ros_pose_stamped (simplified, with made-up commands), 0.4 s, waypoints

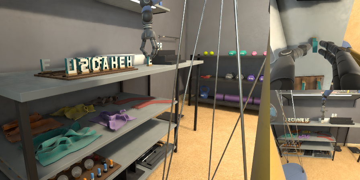R 663 -414 880, -6 -1 -100, -100 -5 6, 24, tips 0 -24 176, 15 23 178, -15 22 178. Base. Camera -118 645 906, 64 -74 -21, -76 -65 -2
pose: {position: {x: 0.6632, y: -0.4137, z: 0.8800}, orientation: {x: 0.725, y: -0.688, z: -0.019, w: 0.024}}
gripper: {position: 0.0244}
thumb: {thumb_x: 0.0000, thumb_y: -0.0243, thumb_z: 0.1763}
index: {index_x: 0.0152, index_y: 0.0231, index_z: 0.1782}
middle: {middle_x: -0.0152, middle_y: 0.0223, middle_z: 0.1783}
base: {forward: 0.0000, left: 0.0000, turn_left: 0.000}

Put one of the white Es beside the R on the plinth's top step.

pose: {position: {x: 0.6625, y: -0.4134, z: 0.8735}, orientation: {x: 0.725, y: -0.688, z: -0.018, w: 0.023}}
gripper: {position: 0.0242}
thumb: {thumb_x: 0.0000, thumb_y: -0.0242, thumb_z: 0.1764}
index: {index_x: 0.0152, index_y: 0.0229, index_z: 0.1782}
middle: {middle_x: -0.0152, middle_y: 0.0223, middle_z: 0.1784}
